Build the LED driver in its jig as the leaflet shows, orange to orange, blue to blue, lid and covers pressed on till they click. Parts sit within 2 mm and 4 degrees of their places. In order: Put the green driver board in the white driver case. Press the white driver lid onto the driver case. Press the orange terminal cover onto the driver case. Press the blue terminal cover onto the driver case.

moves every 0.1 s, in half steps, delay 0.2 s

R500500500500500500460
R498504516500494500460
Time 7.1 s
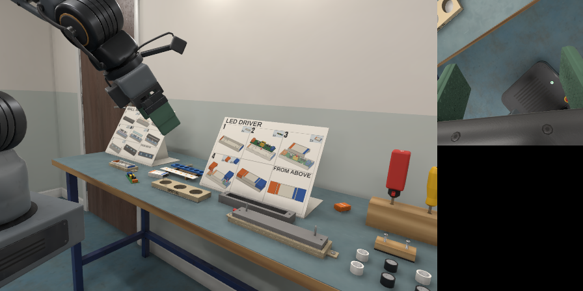C511 R474512373544578544553517417094e373441354

R492510541501484501460
R487518565501472501500
R483520579500466503460
R480522587501464504462
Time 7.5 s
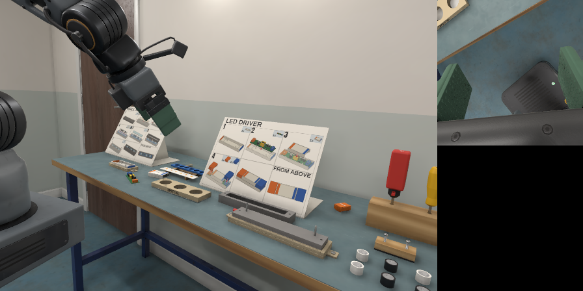C511 R473514380538579549561518423082e376440352

R479524588501462504500
R479524591503462503500
R479524594503462503500
R477524596503462503500
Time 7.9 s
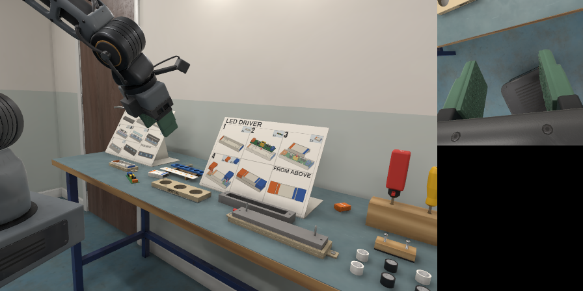C511 R469519399522579557579520442046e387438350

R479524600501462501500
R478526603503462500500
R477528604503464500500
R477526604504466499500
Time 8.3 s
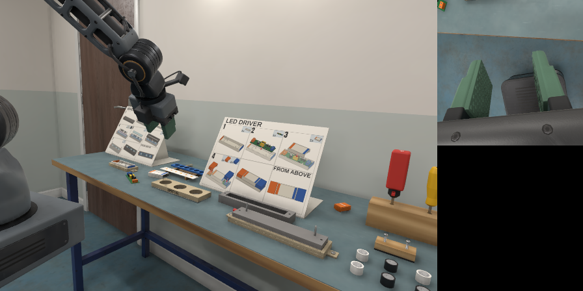C511 R464525420505579561592521466044e402437355

R477526604504468496500
R476528603504470496500
R473530600504470496500
R467534597507472496500
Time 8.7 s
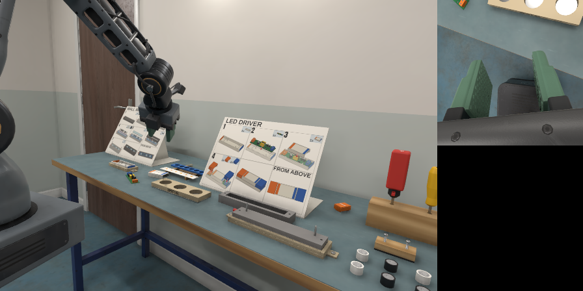C511 R459531443491578562597520489044e414439367

R458540592507474496500
R451544588504474496500
R445546582503474497500
R442548579504474496500
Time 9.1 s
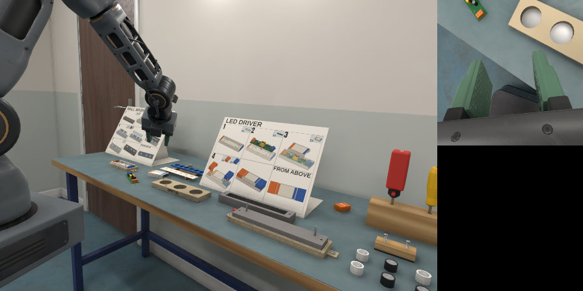C511 R451540462481577562598517509044e421445381

R441548577506476495500
R441548577506476495500
R442550576507478496500
R444550578509478495500
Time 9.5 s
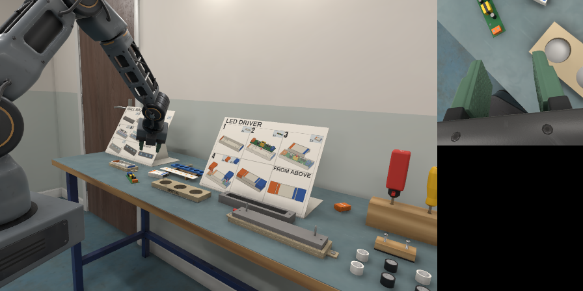C511 R439550479473576559595513527044e422453396

R442548579510480493500
R442548579510480493500
R441550577512482492500
R450544569513484493500
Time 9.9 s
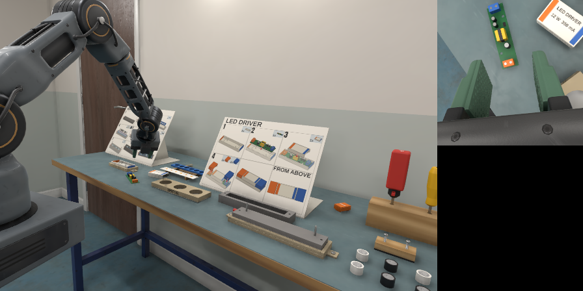C511 R426561495467574559590507542044e420464409

R460532554510488496500
R478518532506492497500
R491506514
hold
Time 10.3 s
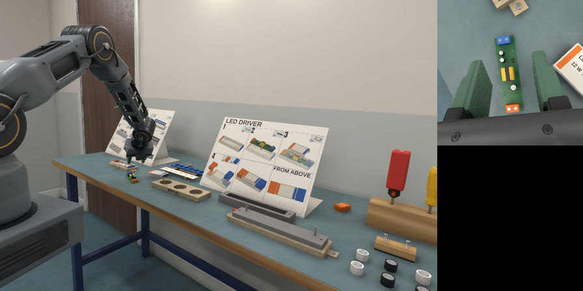C511 R418568507464571560586501551044e418474418

hold
R499504499
R487524498503502500500
R476546495503504500493
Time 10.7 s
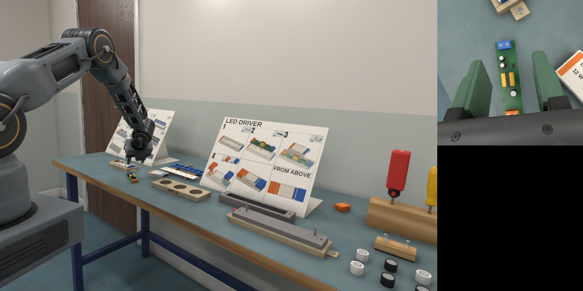C511 R418568507464571561586500551044e418474418

R482556495
R494554497500502500490
R500538500
R500522500
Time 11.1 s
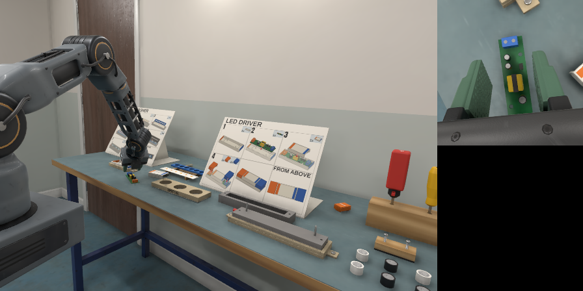C511 R414578507465570562587500549044e416478420

R500508500
hold
hold
hold
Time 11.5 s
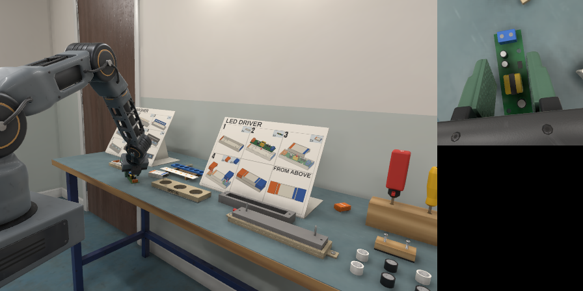C511 R414582507465570562587500549034e417482422

hold
hold
R500500500500500500466
hold
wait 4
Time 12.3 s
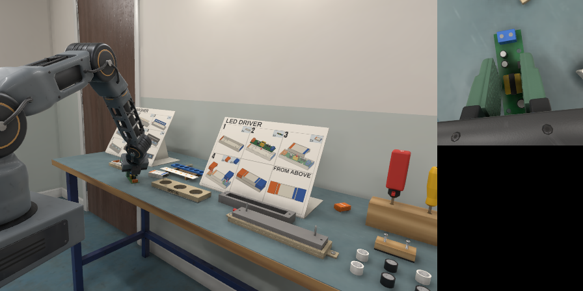C511 R414582507465570562587500549017e417482422

R500492500
R500478500
R500452500
R500426500
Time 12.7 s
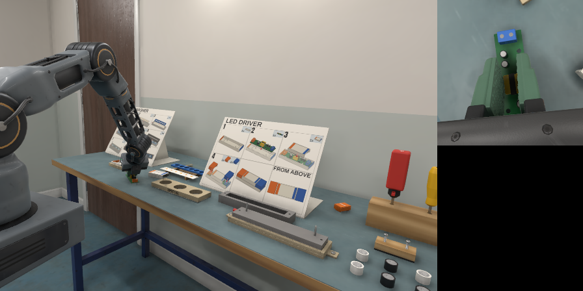C511 R414580507465570562587500549016e417480422

R500432500
R500464500
R500492500
hold
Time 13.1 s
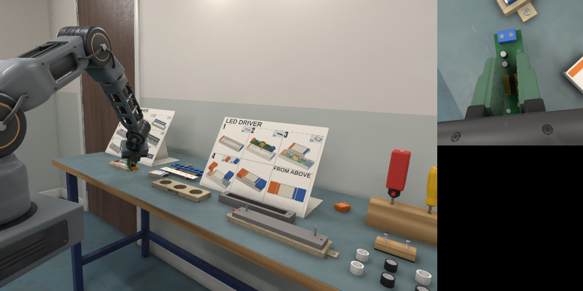C511 R414568507465570562587500549016e416473417

hold
R486488488494510500500
R471478475490520501500
R459468462487528501500
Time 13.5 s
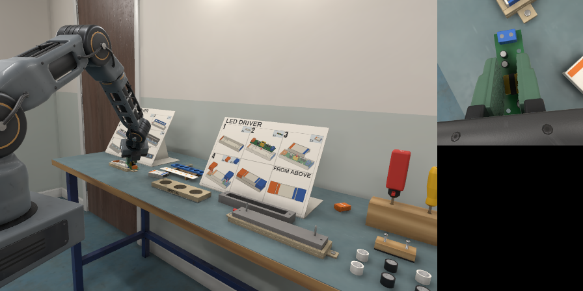C511 R414567506467571562589501547016e415471417

R452468455486532502500
R445470450484536501500
R439478444486536500500
R437488441486536500500
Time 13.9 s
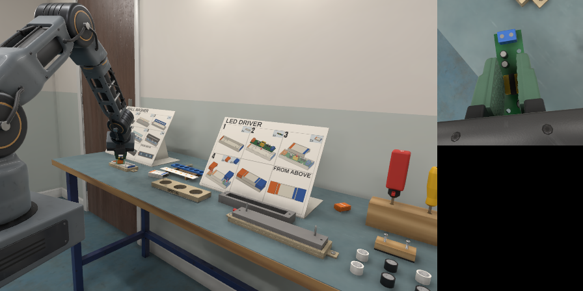C511 R403560497480577561597506525016e406460409

R431496438486536500500
R427500434487536495500
R424502431489536494500
R422504428495536494500
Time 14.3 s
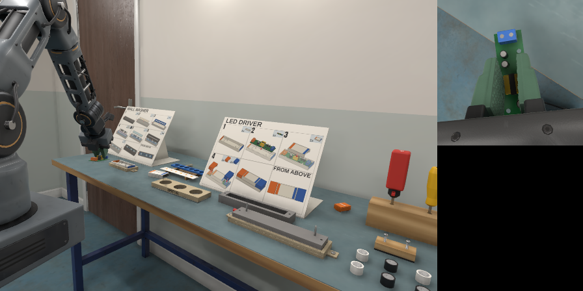C511 R389558484497582556600505498016e395453401

R420504427497536494500
R422502428500534492500
R422502428503532492500
R420500430507530490500
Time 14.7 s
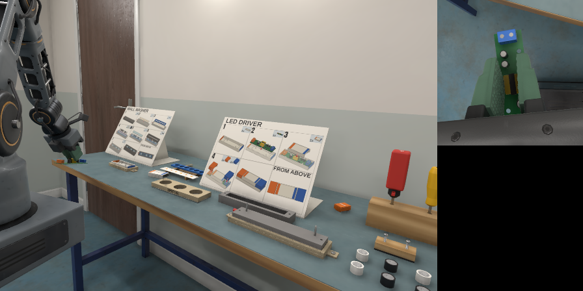C511 R374559471513584553597501474016e386450395

R419498431512530489500
R419498431516528491500
R421498434519526491500
R437498447519522493500
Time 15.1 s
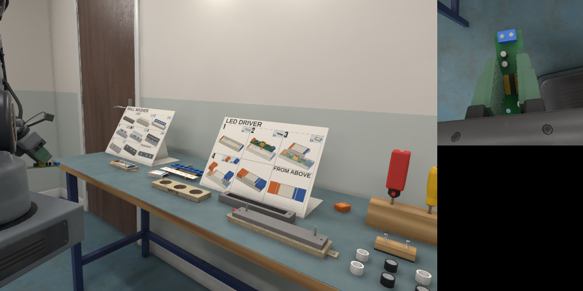C511 R354558454533577555587497451016e370451388

R454500463514516495500
R477500481507508499500
hold
R500500500
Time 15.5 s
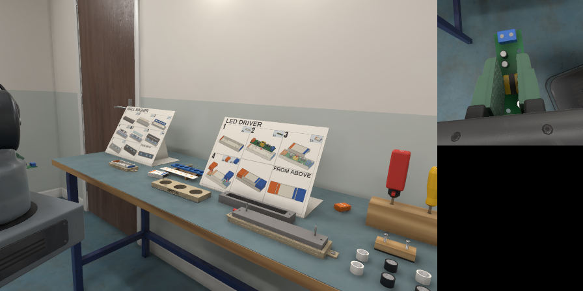C511 R344558446543569558580500441016e361454385

hold
hold
B500500497
B500500493
B500500486
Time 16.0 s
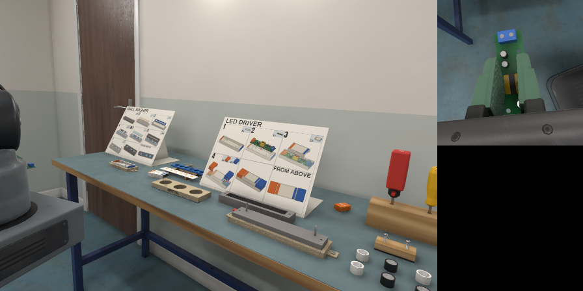C511 R344558446543570558580500441016e361454385

B500500480
B500500474
B500500470
R501500501 B500500465
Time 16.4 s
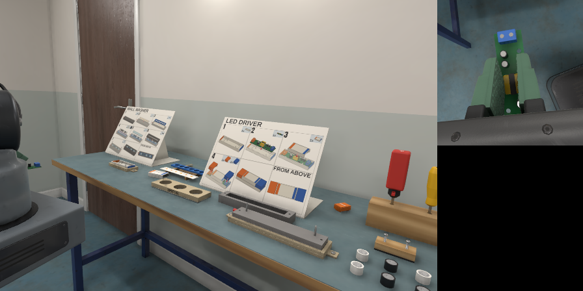C511 R348558448545570556578500437016e362454386

B500500460
B500500454
B500500450
B500500445
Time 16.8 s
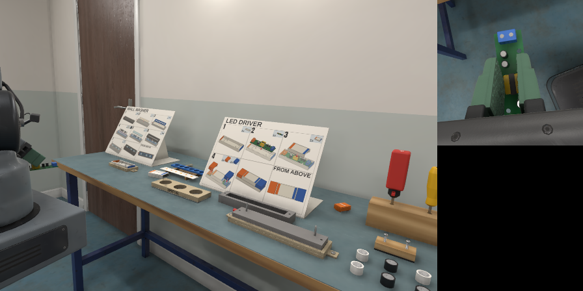C511 R362558453552570550569500428016e369454390

B500500441
B500500437
B500500434
B500500430
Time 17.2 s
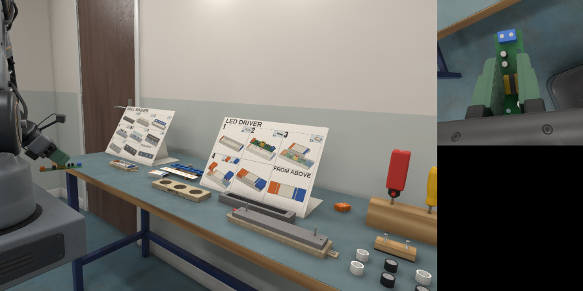C511 R382558456559570540556500417016e378454393

B500500426
B500500423
R503500499 B500500421
B500500418
